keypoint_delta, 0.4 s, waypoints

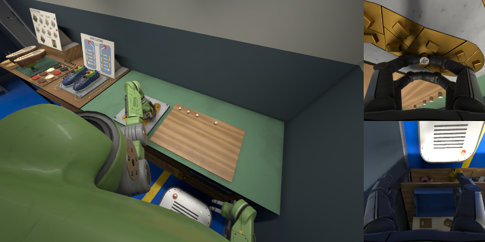R 240 849 -18, 0 100 0, -89 0 46, 126, tips 18 -74 147, 18 74 147, -18 74 147, -18 -74 147. L -205 691 535, 26 96 -1, 1 1 100, 12, tips 18 14 130, 18 -15 130, -18 -7 131, -18 5 131. Base. Head 27 54. Camera 1535, 0 81 58, 100 0 0

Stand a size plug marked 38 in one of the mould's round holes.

R501500500499501500499500500i500500500m500500500r500500500 L500500500501501504501501495t500502500i500498500m500499500r500501500 B500500500
